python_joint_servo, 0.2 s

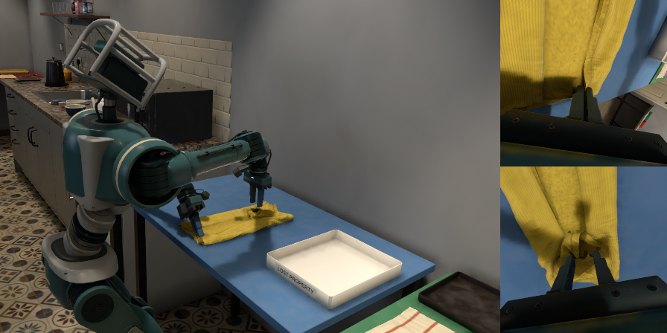R joints 98 2 -118 57 113 -67 48, 575 -9 867, 6 6 -100, -1 100 6, 32. L joints 40 31 -69 123 -122 65 78, 303 -46 821, -1 -64 -77, 0 -77 64, 3. Torso joints 355. Base. Camera -413 -1198 1507, 59 74 -31, 79 -61 5
right.servo_j([1.705, 0.044, -2.067, 0.990, 1.967, -1.165, 0.841])
right.gripper.move(0.032)
left.servo_j([0.692, 0.538, -1.206, 2.142, -2.132, 1.137, 1.357])
left.gripper.move(0.003)
torso.move(0.355)
base.move(0.000, 0.000, 0.000)

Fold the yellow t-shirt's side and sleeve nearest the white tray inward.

right.servo_j([1.677, 0.084, -2.044, 1.004, 1.985, -1.150, 0.809])
left.gripper.move(0.006)
